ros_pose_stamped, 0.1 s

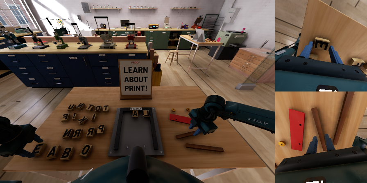R 358 -304 53, 0 0 -100, -98 -21 0, 27. L 279 498 38, 0 0 -100, 98 19 0, 55. Base. Head 0 40. Camera 114 0 535, 77 0 -64, 0 -100 0
right_pose: {position: {x: 0.3585, y: -0.3039, z: 0.0529}, orientation: {x: 0.779, y: -0.627, z: 0.000, w: 0.002}}
right_gripper: {position: 0.0266}
left_pose: {position: {x: 0.2791, y: 0.4979, z: 0.0381}, orientation: {x: -0.638, y: -0.770, z: 0.002, w: 0.000}}
left_gripper: {position: 0.0552}
base: {forward: 0.0000, left: 0.0000, turn_left: 0.000}
head: {pan: 0.000, tilt: 0.700}

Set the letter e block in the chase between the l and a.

right_pose: {position: {x: 0.3584, y: -0.3040, z: 0.0531}, orientation: {x: 0.779, y: -0.627, z: 0.000, w: 0.002}}
left_pose: {position: {x: 0.2792, y: 0.4985, z: 0.0267}, orientation: {x: -0.638, y: -0.770, z: 0.001, w: 0.000}}
base: {forward: -0.0002, left: 0.0002, turn_left: 0.000}
